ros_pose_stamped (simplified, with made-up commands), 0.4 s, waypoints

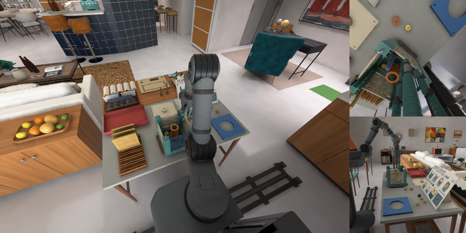R 519 -157 223, 0 0 -100, -10 -99 0, 41. Base. Camera 13 139 874, 62 -25 -74, -37 -93 0
pose: {position: {x: 0.5192, y: -0.1574, z: 0.2232}, orientation: {x: -0.999, y: 0.050, z: 0.000, w: 0.002}}
gripper: {position: 0.0405}
base: {forward: 0.0000, left: 0.0000, turn_left: 0.000}

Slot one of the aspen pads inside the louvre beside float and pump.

pose: {position: {x: 0.5342, y: -0.0169, z: 0.2256}, orientation: {x: -0.956, y: 0.293, z: 0.002, w: 0.001}}
gripper: {position: 0.0412}
base: {forward: 0.0000, left: 0.0001, turn_left: 0.000}
